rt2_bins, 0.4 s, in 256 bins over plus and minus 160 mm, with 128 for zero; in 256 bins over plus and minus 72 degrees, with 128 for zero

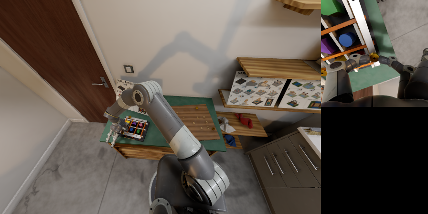R 367 532 920, -5 3 -100, -88 48 6, 20, tips 0 -23 158, 30 126 155, 0 20 160, -30 126 155. Base. Camera 14 164 1792, 60 6 -79, 9 -100 0

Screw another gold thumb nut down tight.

0 129 129 128 128 128 49 247 128 128 128 128 128 128 128 128 128 128 128 128 128 128 128
